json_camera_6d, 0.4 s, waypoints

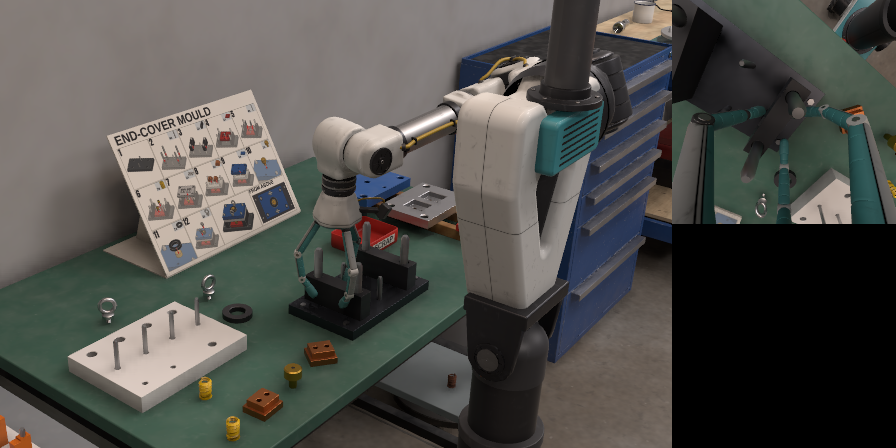R -5 125 1700, -4 90 43, -54 34 -77, 60, tips 0 -39 199, 31 18 199, -30 18 200. Base. Camera 1735, 3 -91 -42
{"arm": {"position": [-0.005, 0.125, 1.700], "rotation": [0.841, 0.266, -0.472, -0.540, 0.340, -0.770], "gripper": 0.060, "thumb": [0.000, -0.039, 0.199], "index": [0.031, 0.018, 0.199], "middle": [-0.030, 0.018, 0.200]}, "base": [0.000, 0.000, 0.000]}

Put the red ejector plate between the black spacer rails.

{"arm": {"position": [0.004, 0.051, 1.673], "rotation": [0.841, 0.267, -0.472, -0.540, 0.340, -0.770], "gripper": 0.042, "thumb": [0.000, -0.028, 0.198], "index": [0.020, 0.012, 0.197], "middle": [-0.019, 0.011, 0.198]}, "base": [0.000, 0.000, 0.000]}
